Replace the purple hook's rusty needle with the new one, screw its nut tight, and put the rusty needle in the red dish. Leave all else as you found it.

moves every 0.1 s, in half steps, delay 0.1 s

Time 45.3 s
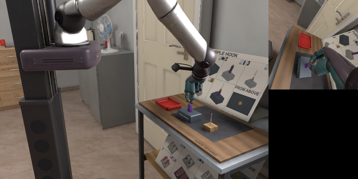C519 R560592476501600500488500599006t514537624i524559626m506556625r490543556l478542551e508479423

R500498504499356502500
R500498504499356502500t502513496i497491497
R499498506499358502500
R498496505498376504500
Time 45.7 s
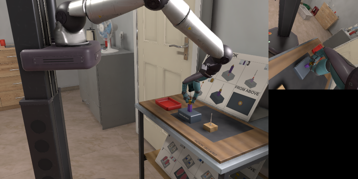C519 R560592476501600500418501558006t514537624i524559626m506556625r490543556l478542551e518487438

R498496504498400504500
R498494504499436502500
R499492502
R499488502
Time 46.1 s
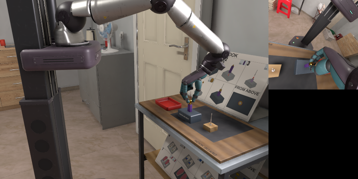C519 R560591476500600500400500499006t514536624i523559626m506556625r490543556l478542551e523489450

R499486502
hold
hold
R498498499500500500500
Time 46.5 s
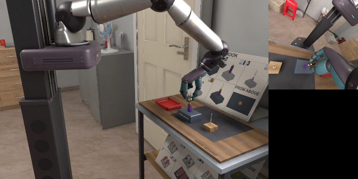C519 R560590477500600500400500494006t514536624i523559626m506556625r490543556l478542551e523487451

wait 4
R498488499
R501476498500504500500
R501454498500518500500
R501436498500534500500
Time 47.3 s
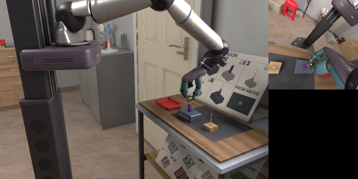C519 R560587476499600500400500495006t514536624i523559626m506556625r490543556l478542551e522485451

R503424497500552500500
R507424494500564500500
R523440493500570500500
R543464493500572500500
